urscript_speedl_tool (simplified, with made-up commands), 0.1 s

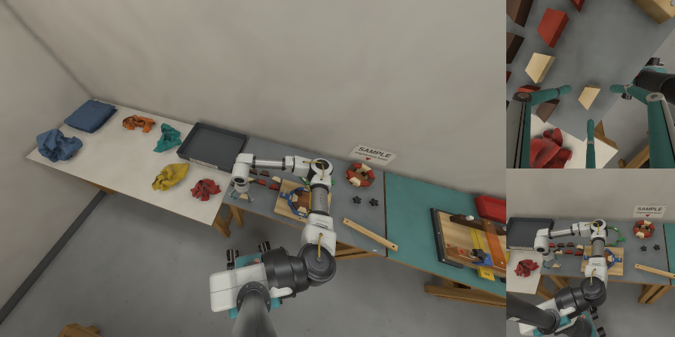R -60 1004 382, 0 100 0, -26 0 -97, 85, tips 0 -48 200, 42 25 200, -42 25 199. Base. Camera 1046, 0 87 50, 100 0 0

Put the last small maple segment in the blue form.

speedl(in_tool([0.000, 0.009, 0.090, 0.00, 0.00, 0.00]), a=5)
rq_move(157)
set_thumb([0.000, 0.050, 0.000])
set_index([-0.050, -0.030, 0.000])
set_middle([0.050, -0.030, 0.000])
set_base([0.000, 0.000, 0.00])
